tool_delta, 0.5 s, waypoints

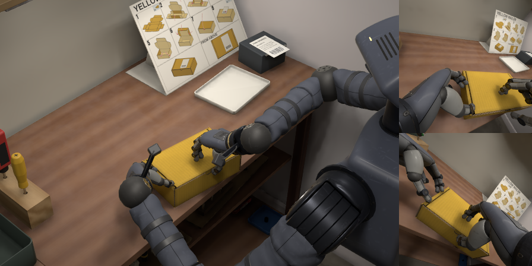R 28 1146 1237, -15 98 16, -68 -22 70, 45, tips 15 17 124, 24 77 126, 7 77 125, -10 40 65, -22 40 58. L -91 1149 1185, 58 64 50, 71 -11 -70, 50, tips 15 -15 125, 23 -81 125, 6 -79 125, -10 -40 66, -21 -39 59. Base. Camera 1227, 0 64 76, 100 -1 0

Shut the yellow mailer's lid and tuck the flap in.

R501500508506501500499t500500500i500499500m500500500r500500501l500499501 L494499506498499497501t501500500i500498501m500501500r500500500l500500500
